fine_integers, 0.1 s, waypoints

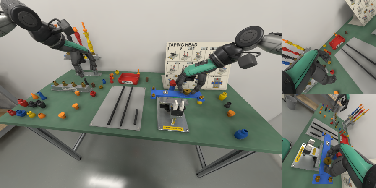R 506 -147 150, -1 -2 -100, 28 96 -2, 30, tips 14 24 124, 24 70 125, 6 69 125, -10 40 59, -21 39 54. L 527 304 215, -1 1 -100, -99 17 1, 56, tips 15 -11 125, 24 -82 126, 6 -82 125, -10 -40 66, -22 -39 59. Base. Head 7 31. Camera 164 10 408, 75 10 -65, 12 -99 -2
50576,-14686,14956,-4442,-31026,276,3011,1441,2436,12404,2404,6958,12528,596,6935,12459,-994,3982,5933,-2142,3931,5375,52660,30447,21509,20219,-23969,-210,5649,1483,-1077,12454,2369,-8232,12581,645,-8219,12550,-1003,-4019,6582,-2160,-3929,5901,0,0,0,1212,5396

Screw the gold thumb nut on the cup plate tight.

50562,-14525,14899,3462,-31089,199,2254,1549,2797,12403,2404,6458,12528,596,6535,12559,-996,3999,6635,-2069,3922,6005,52667,30492,21408,20239,-23975,-241,5587,1488,-1085,12455,2276,-8258,12579,642,-8226,12547,-1011,-4014,6559,-2100,-3946,5842,4,10,0,1181,5388
